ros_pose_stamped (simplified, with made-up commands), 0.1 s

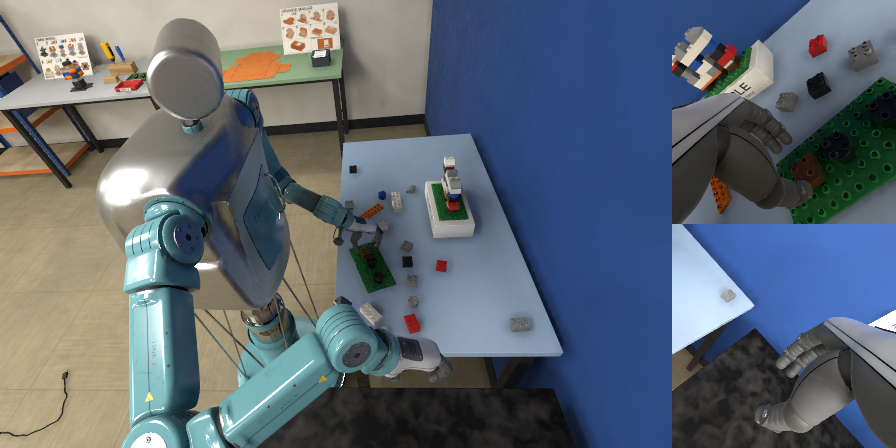R 454 -360 289, 0 0 -100, 99 15 0, 48, tips 15 15 125, 21 78 125, 4 78 125. L 361 149 55, 0 3 -100, -93 -37 -1, 46, tips 15 -16 124, 21 -78 125, 4 -77 125. Base. Camera 402 -613 926, -12 70 -70, 99 6 -11
right_pose: {position: {x: 0.4535, y: -0.3601, z: 0.2888}, orientation: {x: 0.651, y: 0.759, z: -0.002, w: 0.002}}
right_gripper: {position: 0.0480}
right_thumb: {thumb_x: 0.0152, thumb_y: 0.0153, thumb_z: 0.1246}
right_index: {index_x: 0.0211, index_y: 0.0782, index_z: 0.1254}
right_middle: {middle_x: 0.0041, middle_y: 0.0783, middle_z: 0.1254}
left_pose: {position: {x: 0.3609, y: 0.1487, z: 0.0547}, orientation: {x: -0.827, y: 0.562, z: 0.008, w: 0.010}}
left_gripper: {position: 0.0464}
left_thumb: {thumb_x: 0.0151, thumb_y: -0.0161, thumb_z: 0.1242}
left_index: {index_x: 0.0215, index_y: -0.0778, index_z: 0.1254}
left_middle: {middle_x: 0.0041, middle_y: -0.0771, middle_z: 0.1247}
base: {forward: 0.0000, left: 0.0000, turn_left: 0.000}

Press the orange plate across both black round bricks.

right_gripper: {position: 0.0482}
right_thumb: {thumb_x: 0.0154, thumb_y: 0.0150, thumb_z: 0.1246}
right_index: {index_x: 0.0210, index_y: 0.0781, index_z: 0.1257}
right_middle: {middle_x: 0.0042, middle_y: 0.0785, middle_z: 0.1254}
left_pose: {position: {x: 0.3609, y: 0.1487, z: 0.0545}, orientation: {x: -0.827, y: 0.562, z: 0.008, w: 0.010}}
left_gripper: {position: 0.0576}
left_thumb: {thumb_x: 0.0151, thumb_y: 0.0048, thumb_z: 0.1248}
left_index: {index_x: 0.0169, index_y: -0.0979, index_z: 0.1256}
left_middle: {middle_x: 0.0050, middle_y: -0.0474, middle_z: 0.0955}
base: {forward: 0.0001, left: 0.0000, turn_left: 0.000}
